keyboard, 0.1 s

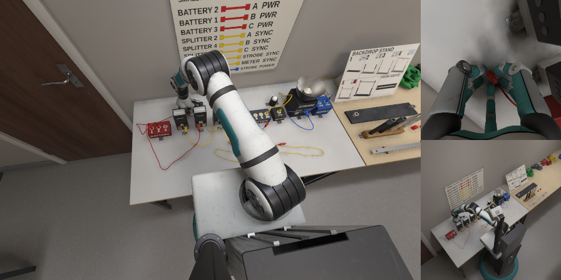R -133 882 634, 7 100 2, -96 7 -26, 31, tips 0 -24 146, 22 -7 146, 14 19 147, -14 19 146, -22 -7 146. Base. Camera 1659, 0 90 44, 100 0 0

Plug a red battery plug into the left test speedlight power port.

> d1 x5 thumb 0 3 -1 index 2 -1 -1 middle 1 2 0 ring -1 1 -1 little -2 0 -1
